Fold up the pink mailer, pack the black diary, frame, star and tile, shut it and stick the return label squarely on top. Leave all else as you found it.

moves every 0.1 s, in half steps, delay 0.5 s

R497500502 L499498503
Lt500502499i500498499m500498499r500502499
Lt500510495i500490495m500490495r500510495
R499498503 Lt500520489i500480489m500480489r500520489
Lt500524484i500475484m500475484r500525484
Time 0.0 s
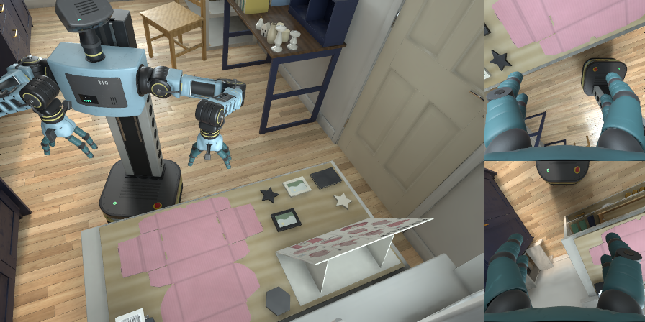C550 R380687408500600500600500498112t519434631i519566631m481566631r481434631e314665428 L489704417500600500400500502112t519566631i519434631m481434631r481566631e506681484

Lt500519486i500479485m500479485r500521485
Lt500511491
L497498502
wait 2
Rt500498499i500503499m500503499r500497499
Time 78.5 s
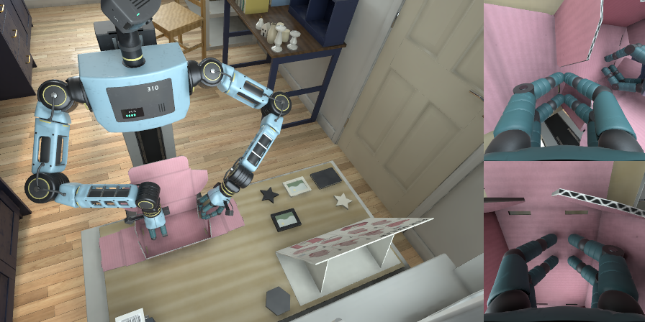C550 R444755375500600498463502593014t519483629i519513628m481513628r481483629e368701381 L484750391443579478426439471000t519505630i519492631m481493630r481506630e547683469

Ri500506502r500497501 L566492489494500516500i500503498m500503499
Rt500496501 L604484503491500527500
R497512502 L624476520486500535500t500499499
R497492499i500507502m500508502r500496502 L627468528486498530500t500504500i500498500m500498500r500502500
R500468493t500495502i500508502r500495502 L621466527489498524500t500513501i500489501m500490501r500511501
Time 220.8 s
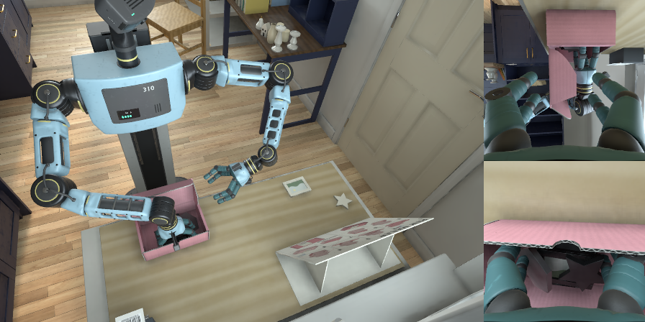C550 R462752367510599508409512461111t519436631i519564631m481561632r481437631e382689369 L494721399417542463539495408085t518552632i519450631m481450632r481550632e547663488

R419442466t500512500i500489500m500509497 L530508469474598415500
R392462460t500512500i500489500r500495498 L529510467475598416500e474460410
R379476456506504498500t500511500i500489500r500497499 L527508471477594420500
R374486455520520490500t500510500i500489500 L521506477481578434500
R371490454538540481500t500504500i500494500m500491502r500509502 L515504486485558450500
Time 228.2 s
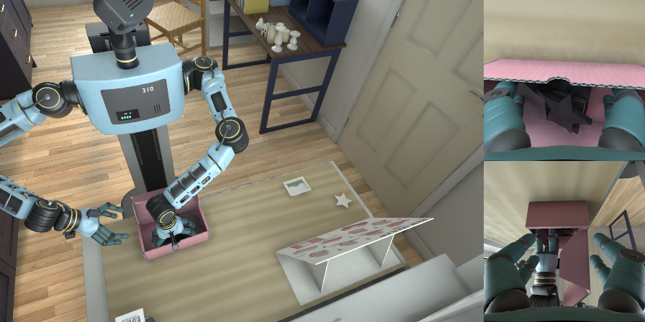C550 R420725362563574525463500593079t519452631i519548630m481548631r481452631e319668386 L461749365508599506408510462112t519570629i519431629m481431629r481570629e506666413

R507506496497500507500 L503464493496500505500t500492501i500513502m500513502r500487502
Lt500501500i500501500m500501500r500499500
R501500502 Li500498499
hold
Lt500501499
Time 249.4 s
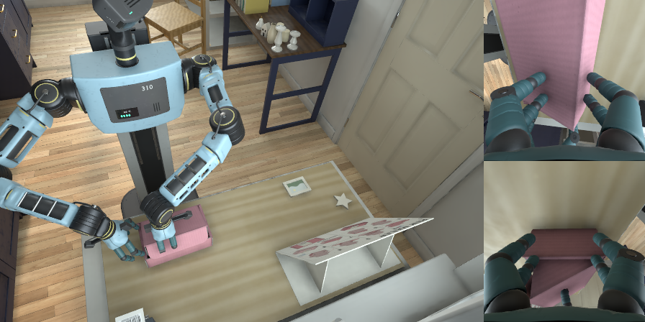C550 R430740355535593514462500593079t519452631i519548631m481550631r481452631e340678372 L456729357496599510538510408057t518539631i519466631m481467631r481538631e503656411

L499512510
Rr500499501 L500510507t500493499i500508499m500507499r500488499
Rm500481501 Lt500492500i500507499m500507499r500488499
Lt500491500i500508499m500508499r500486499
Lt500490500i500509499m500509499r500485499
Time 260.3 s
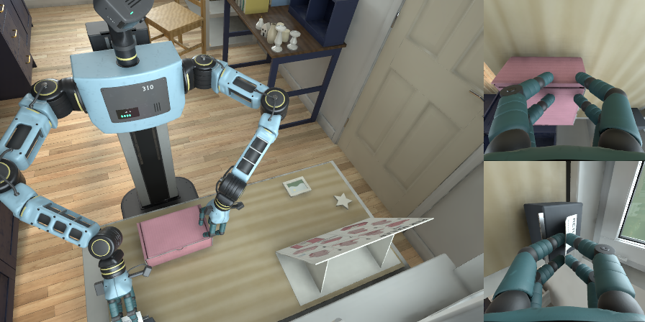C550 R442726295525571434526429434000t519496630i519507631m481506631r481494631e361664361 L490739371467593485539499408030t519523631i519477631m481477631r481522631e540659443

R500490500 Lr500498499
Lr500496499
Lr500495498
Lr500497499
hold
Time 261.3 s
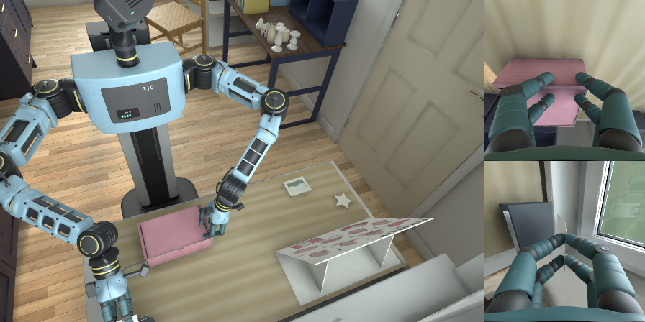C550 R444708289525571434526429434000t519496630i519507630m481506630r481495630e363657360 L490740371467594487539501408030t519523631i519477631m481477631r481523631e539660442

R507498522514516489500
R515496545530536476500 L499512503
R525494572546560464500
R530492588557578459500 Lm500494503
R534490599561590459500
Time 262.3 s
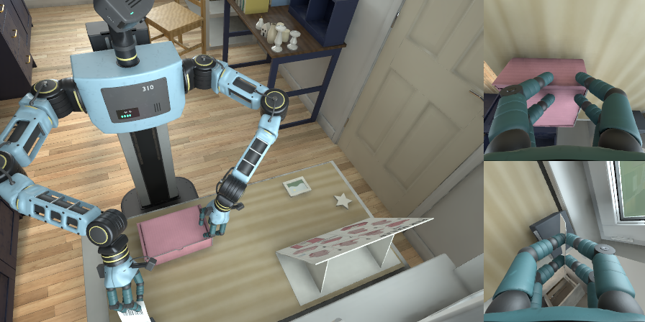C550 R448707302520582447484449415000t519496630i519507630m481506630r481495630e366657360 L490740371467594487539501408030t519523631i519477631m481478631r481523631e539660442

R529502605552614496500
R527506606547614503500 Lm500493502
R523510606544614510500
R521510608541616516500
R520514606538616526500
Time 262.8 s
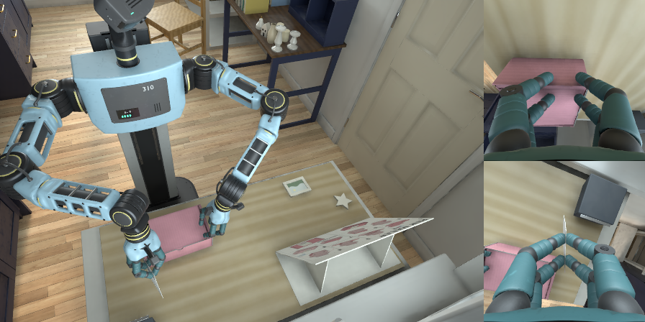C550 R455706325509597476418494443000t519496630i519507630m481506630r481495630e376657360 L490740371467593487539501408030t519523631i519477631m481478631r481523631e539660442

R518516607535614532500
R518518607533612541500e546510516
R516516604530608543500e542508514
R514514586524592542500e535506514 Lm500493502
R510510565517568534500e526510512
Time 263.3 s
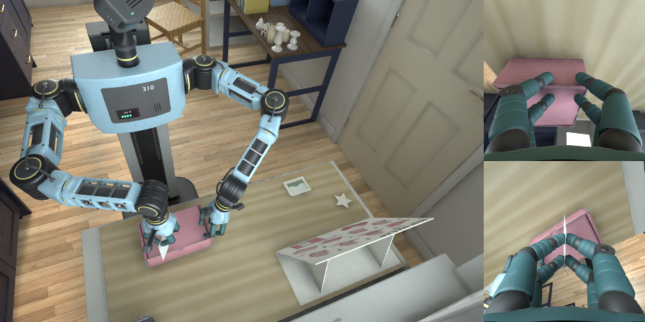C550 R459707346499600504401498516000t519496630i519507630m481506630r481495630e386660362 L490740371467593487539501408030t519523631i519477631m481477631r481523631e539660442

R506506539510540522500
hold
hold
hold
hold
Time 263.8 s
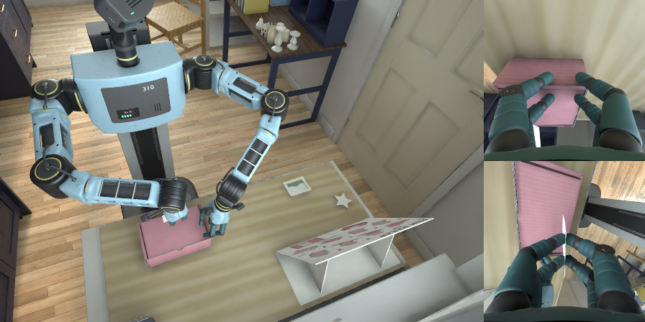C550 R463711369487594533447465578000t519496630i519507630m481506630r481495630e395663364 L490740371467593487539501408030t519523631i519477631m481477631r481523631e539660442

R498516504502500499500
R494528506
R496536505
R497534499
R502532489
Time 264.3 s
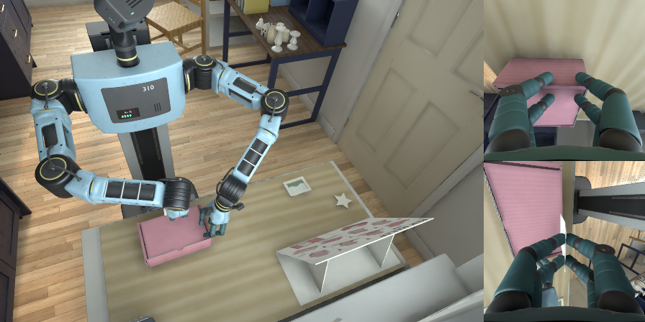C550 R464711374484591539466458584000t519496630i519507630m481506630r481495630e397664365 L490740371467593487539501408030t519523631i519477631m481477631r481523631e539660442

R508534476
R514540463t500513493m500479487
R519546455 Lm500492503
R517550456
R515552460
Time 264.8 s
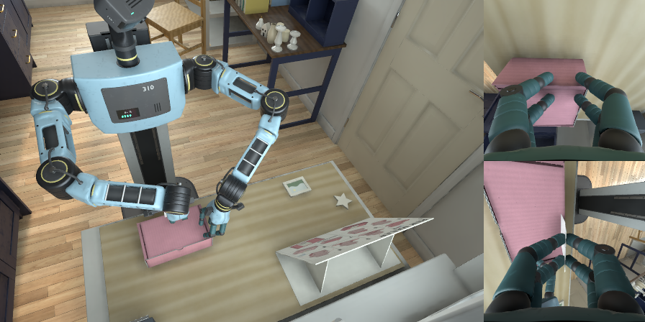C550 R463717374484590540465457583000t519496630i519507630m481506630r481495630e397666366 L490740371467593487539501408030t519523631i519477631m481477631r481523631e539660442

R511550469
R507546477
R505540485
R502534492
R501522494 Lm500492502
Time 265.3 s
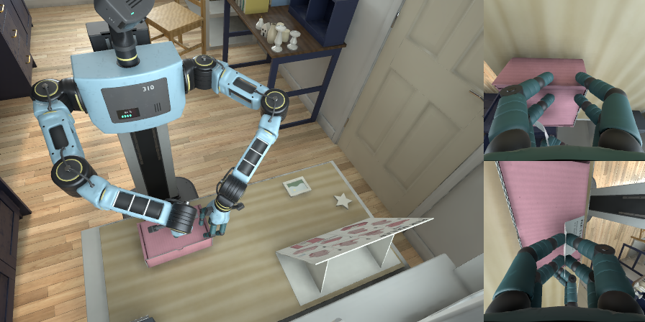C550 R466725367484590540466457583000t519496630i519507630m481506630r481495630e403669369 L490740371467593487539501408030t519523631i519477631m481477631r481523631e539660442

R501510497
hold
hold
Rt500509495i500484491m500484491r500516491
Rt500503499i500494498m500494498r500506498
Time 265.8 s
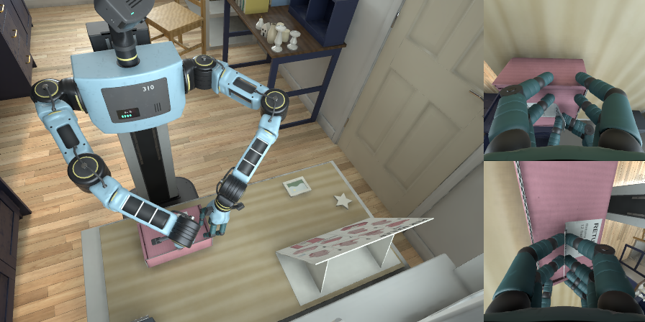C550 R468736362484590540465457583000t519496630i519507630m481506630r481495630e410671374 L490740371467593487539501408030t519523631i519477631m481477631r481523631e539660442

Rt500499500i500501500m500501500r500499500
Rt500497500i500503500m500503500r500497500
Rt500495500i500505500m500505500r500495500
Rt500491500i500509500m500509500r500491500
Rt500490501i500506501m500507501r500490501
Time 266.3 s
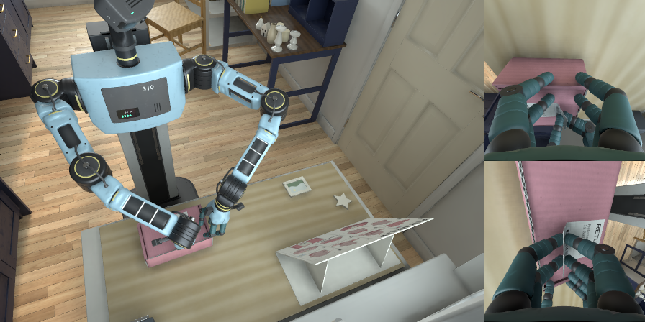C550 R468736362484590540465457583000t519496630i519507630m481506630r481495630e411672375 L490740371467593487539501408030t519523631i519477631m481477631r481523631e539660442

Rt500491501r500491501
R498498501494500499500t500489500i500505500m500506500r500488500
R500498500479500492500t500482499i500511500m500511500r500482499
R498496501457500485500t499483499m500511500r500483499
R496496505455500481500t499487499i500508500r500487499
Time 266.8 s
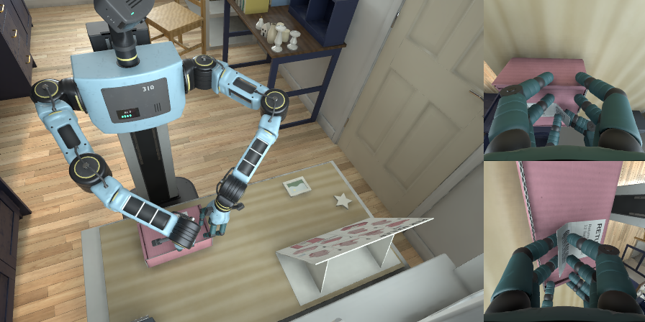C550 R468737362484590540465457584008t519489630i519513630m481512630r481489630e411672375 L490740371467593487539501408030t519523631i519477631m481477631r481523631e539660442

hold
R499496498485500491500t500503500i500492498m500492498r500505500
R506498484486500492500t501513499i500482495m500482495r500519498
R510498475480500491500t501520497i500474491m500474491r500529494
R512498471475500490500i500479492m500479492
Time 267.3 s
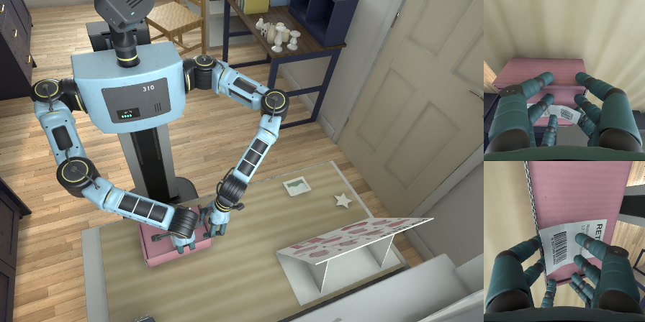C550 R469736361488595529464469588036t519470630i519522631m481522631r481471630e404671371 L490740371467593487539501408030t519523631i519477631m481477631r481523631e539660442

R510498475477500491500t500497502i500515504m500515504r500493503
Rm500524506r500482505
Rm500526506r500478505
Rm500512502r500484502
Rm500503500r500489501
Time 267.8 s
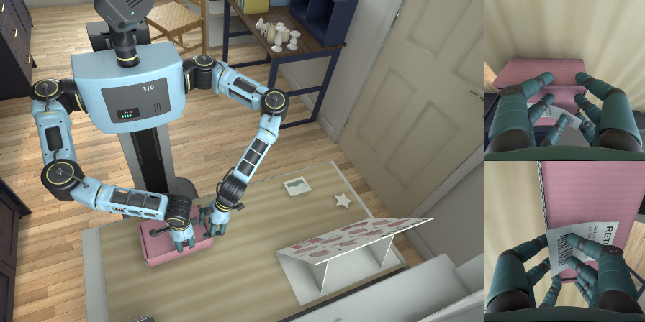C550 R470736359497600509462491592012t519480628i519508626m481508626r481486627e397669366 L490740371467593487539501408030t519523631i519477631m481477631r481523631e539660442

Ri500502500m500499500
Rr500498500
Rr500501500
R499500498r500504500
R498498497r500505500
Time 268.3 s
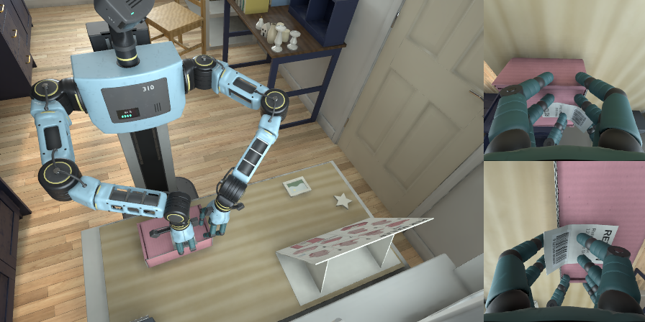C550 R471736356500600501462500592035t519474631i519525631m481528631r481468632e396668366 L490740371467593487539501408030t519523631i519477631m481477631r481523631e539660442

R500498496r500506500
Rr500506499 Lm500493503
R501498497r500505499
Rr500504499
R501498497r500503500
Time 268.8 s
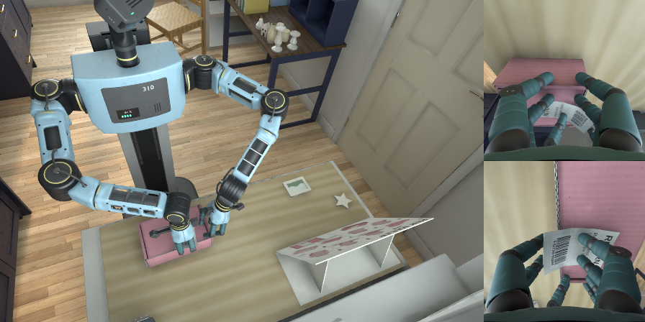C550 R471736356500600501462500592037t519474631i519527631m481527631r481467632e396668366 L490740371467593487539501408030t519523631i519477631m481477631r481523631e539660442

R501498497t500505500i500495500m500496500r500501500
R501498497r500499500
R501498497t500505500i500495500m500496500
Rt500505500i500495500m500496500
Rt500505500i500495500m500496500
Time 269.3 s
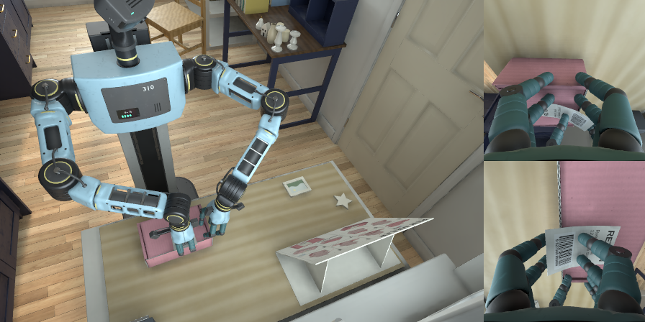C550 R471735355500600501462499592037t519474631i519527631m481527631r481473631e396668366 L490740371467593487539501408030t519523631i519477631m481477631r481523631e539660442

Rt500505500i500495500m500496500
Rt500505500i500495500m500496500
Rt500505500i500495500m500496500
Rt500505500i500495500m500496500 Lm500492502
Rt500505500i500495500m500496500
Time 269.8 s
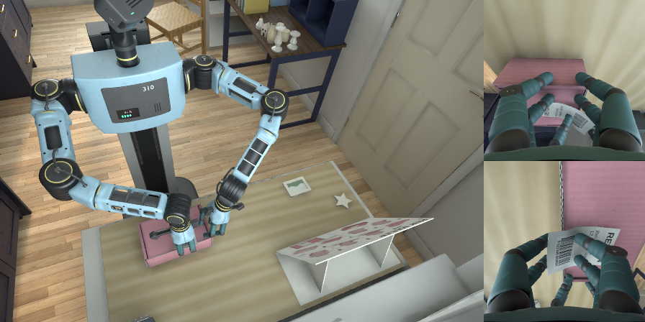C550 R471735354500600501462499592024t519480631i519521631m481522631r481473631e397668366 L490740371467593487539501408030t519523631i519477631m481477631r481523631e539660442

Rt500505500i500495500m500496500
Rt500505500i500495500m500496500
Rt500505500i500495500m500501500
Rt500505500i500494500 Lm500493502
Rt500503499i500496498m500497499r500504499
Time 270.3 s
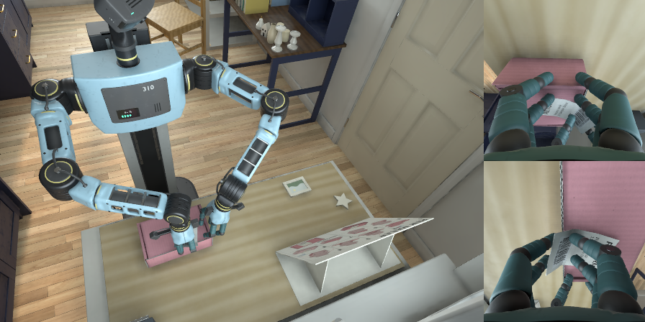C550 R471735354500600501462500592010t519487631i519514631m481517631r481473631e397668366 L490740371467593487539501408030t519523631i519477631m481477631r481523631e539660442

Rt500508495i500487493m500487495r500513496
R498500501t500514492i500479488m500478490r500522493
Rt500515492i500477487m500479490r500521493
Rt500515492i500477486r500512496
Rm500488494r500509497
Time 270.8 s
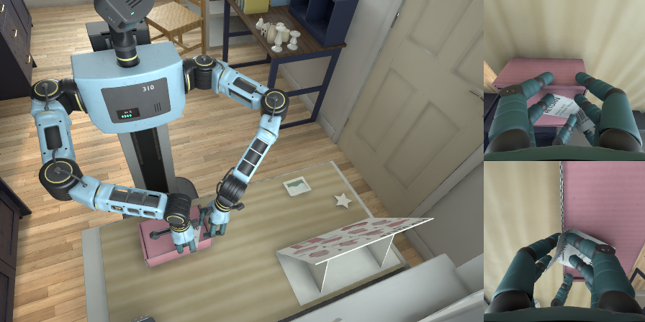C550 R471735354500600501462500592001t519492632i519509632m481515631r481473631e397668366 L490740371467593487539501408030t519523631i519477631m481477631r481523631e539660442

Rt500510496i500483492m500496499r500501501
R496500505497498499500
R495500510497496499500i500483491m500500501r500502500
R491500515494492499500t500510495
R488502519494488499500
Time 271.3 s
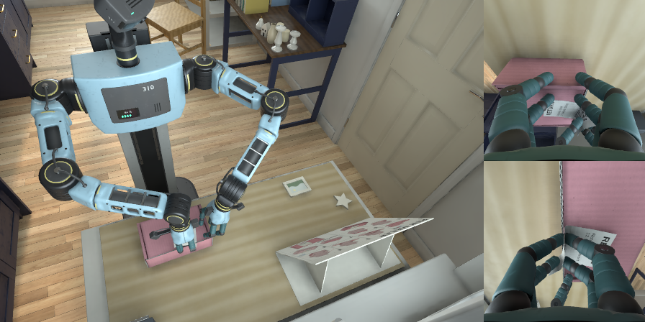C550 R471735354500600501462500592000t519495630i519506630m481502626r481485628e396668366 L490740371467593487539501408030t519523631i519477631m481477631r481523631e539660442

R487502525493484497500m500499499
R485504529493482497500
R485506529493484497500m500498498
R484510527493484497500t500511494i500480489m500496497r500505498
R483510525495486496500t500513493i500478487m500495496r500510496
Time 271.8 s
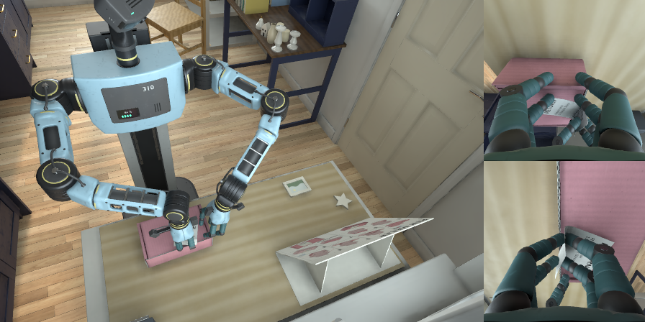C550 R470735356501600498459502591000t519495630i519507631m481500626r481485629e395668365 L490740371467593487539501408030t519523631i519477631m481477631r481523631e539660442

R483508522496488498500t500511495i500480489m500497499r500508498
R489506516499492498500t500512494i500478487m500496498r500512496 Lm500495502
Rt500513494i500476486m500494497r500515495 L499514503m500497502
Ri500476485r500516494 Lm500498502
Rm500493496 Lm500499502
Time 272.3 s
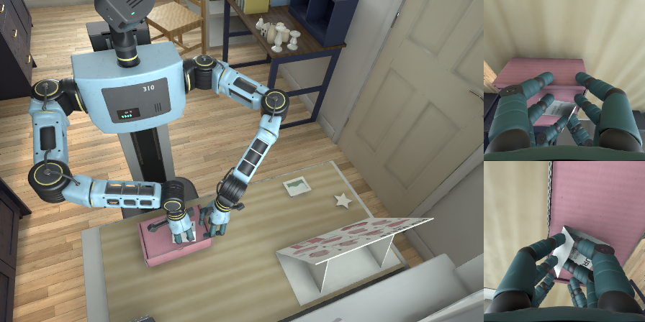C550 R469736361504600493450508586000t519495630i519507631m481500626r481483629e391667364 L490740371467593487539501408030t519523631i519477631m481476631r481523631e539660442

Lm500500501
Lm500501501
R498498501504500502500
R501490494509506506500 Lm500502501
R504480491515512509500 Lm500503501
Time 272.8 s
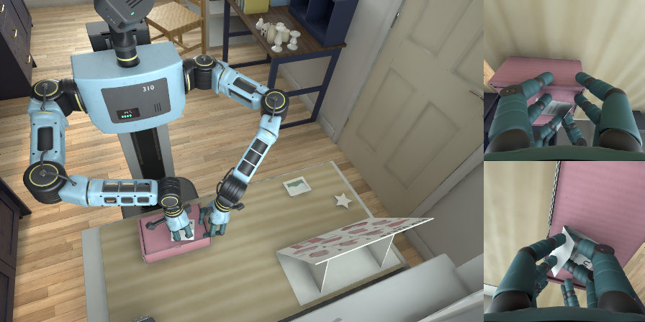C550 R467737363506599491445511583000t519496630i519507631m481499626r481482630e388668363 L490740371466593487539501408030t519523631i519477631m481473632r481523631e539660442

R508472490522518512500r500512496 Lm500503501
R507468493525520513500 Lm500504501
R509464499526522512500t500508496i500483491m500500499r500501500
R506462506525522513500 Lm500504501
R505462511524520511500i500481490r500501500 Lm500504501
R502468511519514507500 Lm500505501
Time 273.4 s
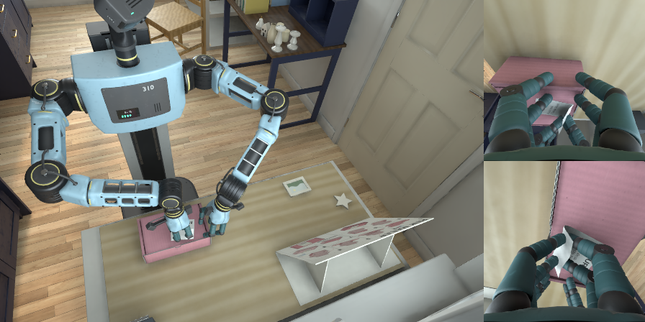C550 R467735362504600495448506585000t519496630i519507631m481499626r481485629e390667363 L490740371467593487539502408030t519523631i519477631m481474631r481523631e539660442

R502482506
hold
Lm500505501
R500500500 Lm500506500
hold
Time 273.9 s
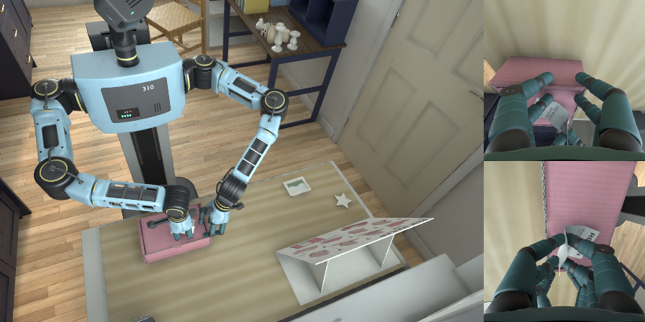C550 R468727363495599513462486592000t519496630i519507631m481500626r481485629e396666365 L490740371467593488539502408030t519523631i519477631m481475631r481523631e539660442

hold
Lm500506500
Lm500506500
R499500498 Lm500507500
hold
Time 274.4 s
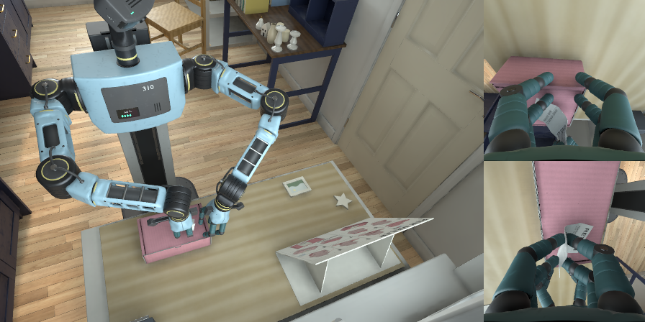C550 R469725364494598518466481592000t519495630i519507631m481500625r481485629e397665365 L490740371466593488538502408030t519523631i519477631m481475632r481523631e539660442

hold
R493484504508494497500 L500514500
R488468510516484492500 L499514503
R479454518524476489500 Lm500507500
R473450524530472488500t500511495i500479488m500496499r500504499
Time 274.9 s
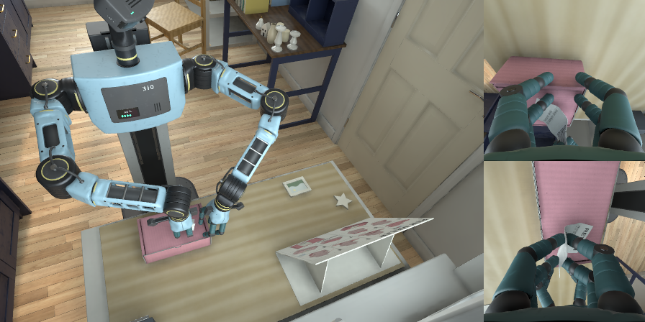C550 R468725364494598518466481592000t519495630i519507631m481500625r481485629e397665365 L490740371466593488538502408030t519523631i519477631m481476631r481523631e539660442

R469456534535472487500t500512494i500477486m500494497r500507497 Lm500506500
R470466538535476487500t500513493i500475484m500492496r500509496
R477486534527480490500
R483502525519486493500
R491522513i500476485m500494496r500508497
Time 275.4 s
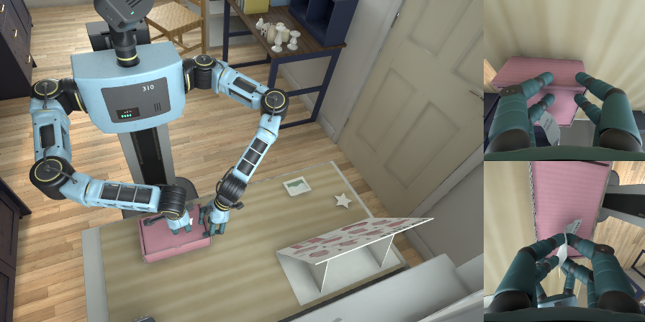C550 R466719366496596527456474586000t519495630i519507631m481500625r481485629e394665364 L490740372466593488539502408030t519523631i519477631m481477631r481523631e540660442

R497534499t500509496i500483490m500501500r500501500
R503542486 Lm500505500
R508546476i500481489
R510546467m500498499
R512546466t500511494i500480488m500496498r500503499
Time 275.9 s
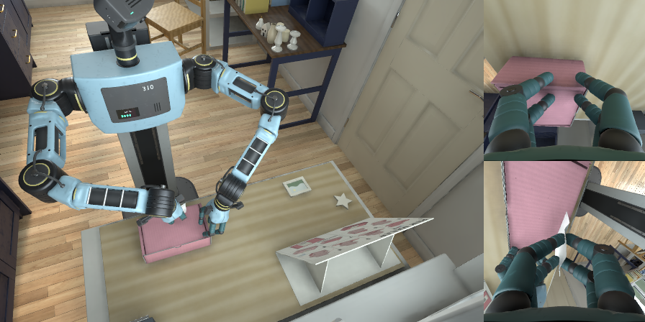C550 R461714373498590544442463573000t519496630i519506630m481499625r481486629e388667363 L490740372467593487539501408030t519523631i519477631m481478631r481523631e540660442

R511544469t500513493i500478487m500494497r500506498 Lm500504500
R510540475t499514492i500476485m500492496r500508497
R506534480m500493496
R505526485
R502518492t500512494i500480488m500497498r500505498
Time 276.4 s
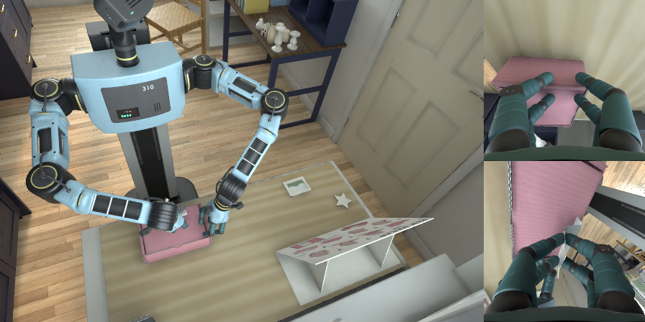C550 R462723370498589546441462571000t519495630i519506630m481500626r481485629e390670364 L490740372467593487539501408030t519523631i519477631m481478631r481523631e540660442

Rt500510496i500483491m500500501r500501500
Ri500482490
Rt500510495
Rm500499499 Lm500504501
hold
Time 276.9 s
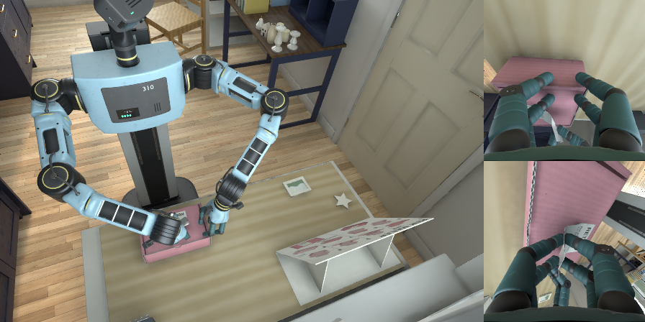C550 R464731365498589546441462571000t518495630i519506630m481499625r481485629e394673366 L490740372467593487539501408030t519523631i519477631m481477631r481523631e540660442

R501502497504500502500 L502500499
R501504497509500504500 L503480501e502480499
R502508496515500505500 L499464517494500487500t500488500i500512500m500512500r500488500e510464512
R501508497519500507500 L486452549485500472500m500507500e514450526
R499508498520500506500 L465454575476498458500t500489500i500512500m500507500r500488500
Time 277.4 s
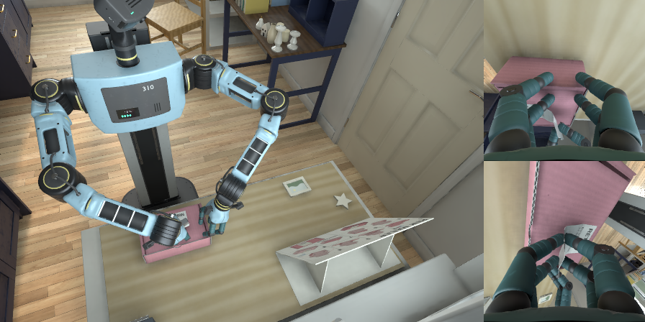C550 R464732364498589546441462571000t518495630i519506630m481500626r481485629e395673367 L490740372467593487539501408030t519523631i519477631m481477631r481523631e540660442

R498508501520500506500 L440466581471498450500m500505500r500494500
R498508501515500505500t500512494i500481489m500496497r500503498e561494537 L419480566469498448500t500497499i500505498m500507498r500496498
Rt500511495i500482490m500497498r500502499 L404494542469498448500t500499500i500501500m500502500r500499500
Rt500510495i500483491m500498499r500501500 L397502513473498458500
Rm500499500 L395506488481498474500
